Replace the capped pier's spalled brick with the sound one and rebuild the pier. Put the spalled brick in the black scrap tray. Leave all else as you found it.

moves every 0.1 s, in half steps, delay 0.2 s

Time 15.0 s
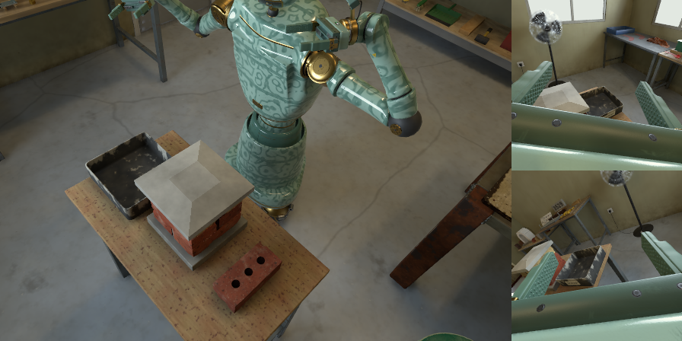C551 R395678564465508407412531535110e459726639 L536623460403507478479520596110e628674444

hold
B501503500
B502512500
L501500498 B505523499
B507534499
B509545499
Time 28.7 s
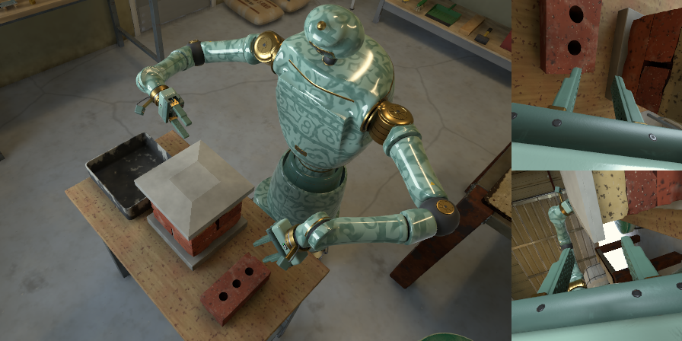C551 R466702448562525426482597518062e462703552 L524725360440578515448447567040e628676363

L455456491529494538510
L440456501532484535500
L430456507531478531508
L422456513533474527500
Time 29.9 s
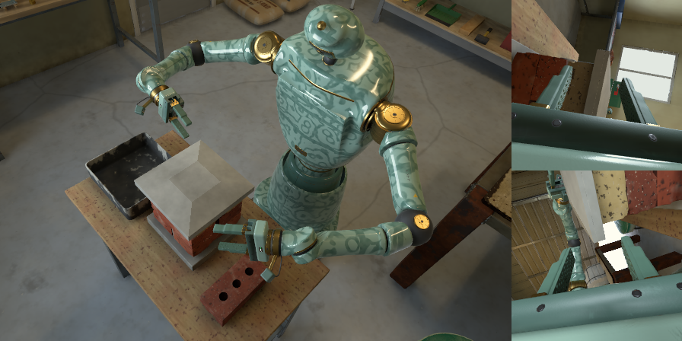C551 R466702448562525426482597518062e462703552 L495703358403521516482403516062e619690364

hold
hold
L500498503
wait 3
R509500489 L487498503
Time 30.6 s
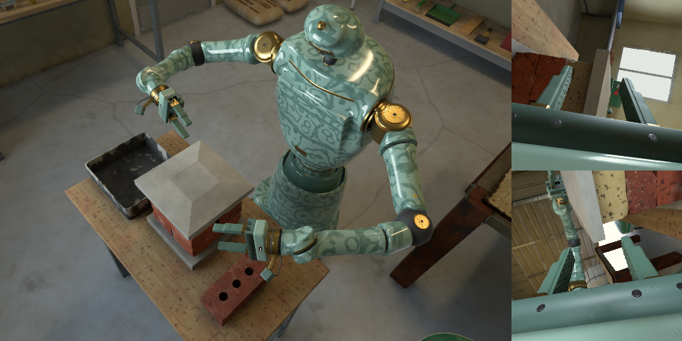C551 R466702448562525426482597518062e462703552 L494703359404521516482403516062e619690364

R518504477500500500496 L470496505500500500496
R524508464 L453496506
R534508456 L441498508
R533508459 L445502510498500501500
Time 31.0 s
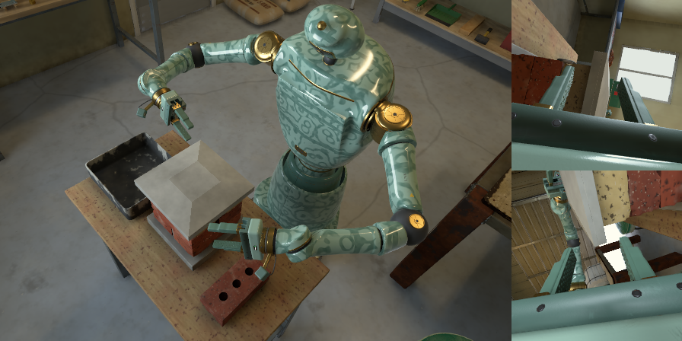C551 R468703444562525426482597518058e462704550 L490702359404521516482403516058e615690364

R530508467 L454504507
R523506475 L465504506
R517504483 L477504507
R509502492 L490502503
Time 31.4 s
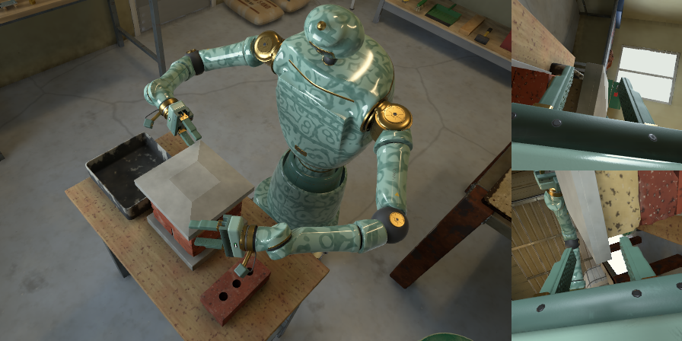C551 R475705436562525426482597518058e461708544 L478703361404520517483403517058e604691365

hold
R501500502499498498500
R501500502499498498460 L501498502500500500460
R500498500500500500460 L500498500500500500460
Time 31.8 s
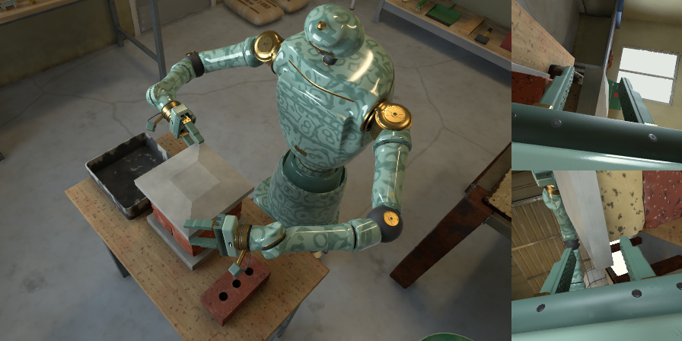C551 R476705434562525426482597518058e461709542 L476704361403520517483403517058e600691366

R500498500501500502463 L500498500500500500460
L501494502500500500469
L501494502
R500490500 L501488502
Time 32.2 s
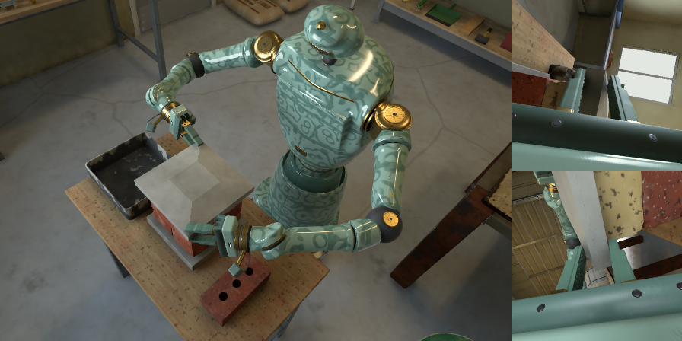C551 R476706434563524426483597517031e462709542 L476704361403520517483403516030e600692366

R500482500 L501482502499500498500
R501472502 L501470502
R503462503 L503458503497500500500
R504446505 L505438503
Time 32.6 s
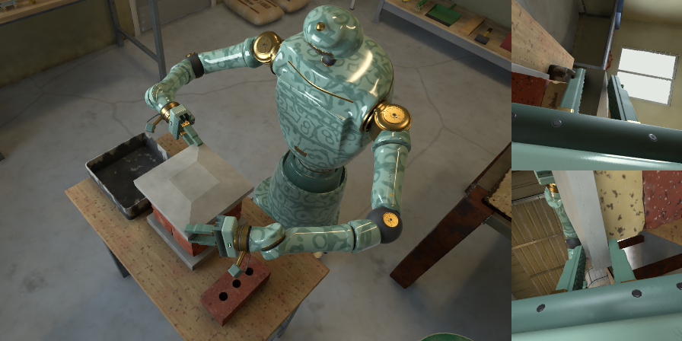C551 R476705434564524427484597517031e462709542 L475704361403520516482403515030e601692366

R505428503 L508422501
R515424496 L516418494
R530434486501500504500 L530430483
R550458469 L551456465
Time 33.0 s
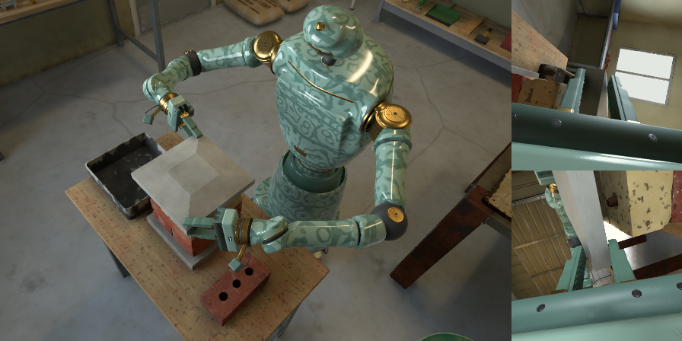C551 R476694433563524426484597517031e460706540 L476693360403520516483403515030e601685365

R567478452 L567476449e549494493
R576488444 L576488441e553500495
R579490444 L579490441e553500497
R581492447501498504500 L579490444e548500498
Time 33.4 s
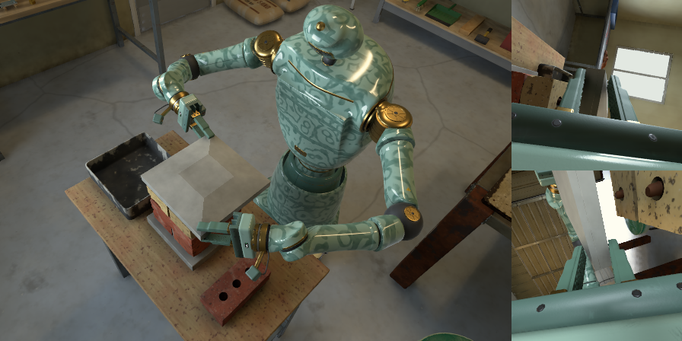C551 R487688424563523426484597517031e458705532 L487686351403519517484403516030e608682363

R582492449 L581490445e550498500
R585494455 L584494450e551496502
R590494464 L587496458e556494505
R594496478 L593496471
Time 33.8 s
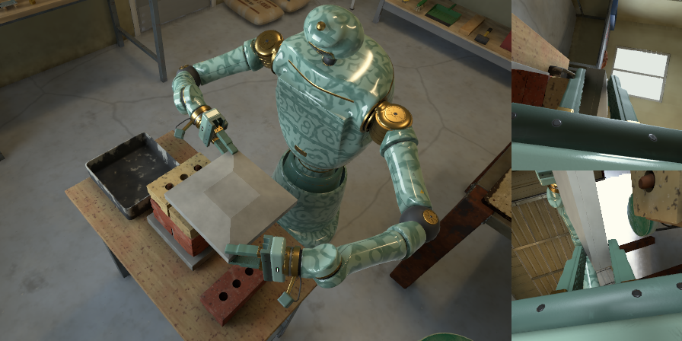C551 R504688410563523426484597517031e459706518 L504686338403519517484403516030e620684363

R599498490 L598496483496498495500
R601500502 L600498494
R601502511501496504500 L600502504
R601502517 L603502510497498497500
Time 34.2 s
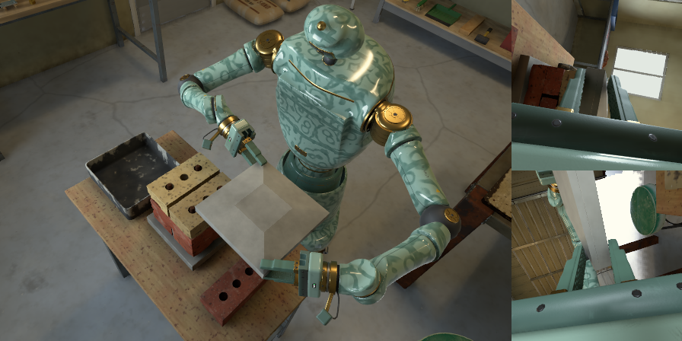C551 R524689404562523425484597517031e462707506 L524687332403519517484403516030e634684365

R599504518 L601504511
R599512518 L601510511
R592522519 L594522512
R578542518 L580544511
